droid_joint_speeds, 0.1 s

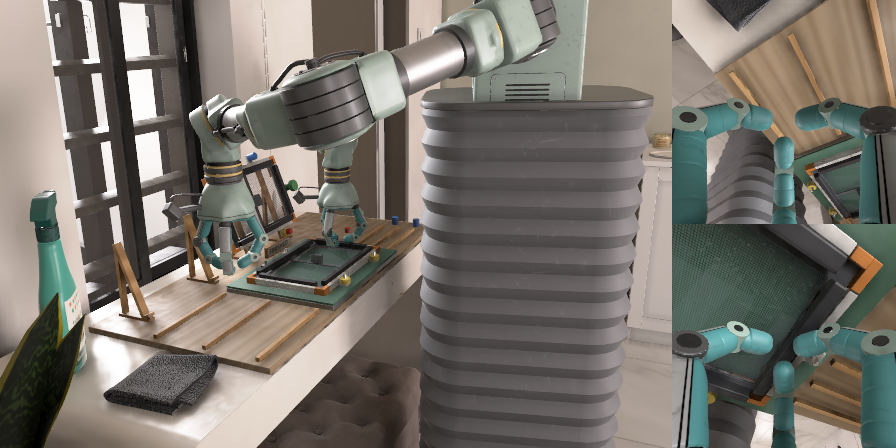R joints 71 33 -111 108 -140 78 -13, 397 -148 43, 0 0 -100, -26 -97 0, 20, tips 0 -19 133, 15 9 130, -15 9 130. L joints 68 52 -83 98 105 -98 -118, 486 306 144, 0 0 -100, 97 -25 0, 22, tips 0 19 133, 16 -10 133, -17 -10 133. Torso joints 495. Base. Camera 114 1224 504, 20 -94 -28, -98 -20 -3

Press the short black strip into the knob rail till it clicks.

[-0.03, -0.02, 0.00, -0.07, 0.01, -0.04, -0.03, 0.84, 0.000, 0.000, 0.000, 0.000, 0.000, 0.000, 0.000, 0.000, 0.000, 0.00, -0.02, 0.00, -0.03, 0.01, -0.01, -0.01, 0.84, 0.000, 0.000, 0.000, 0.000, 0.000, 0.000, 0.000, 0.000, 0.000, -0.001, 0.000, 0.000, 0.00]
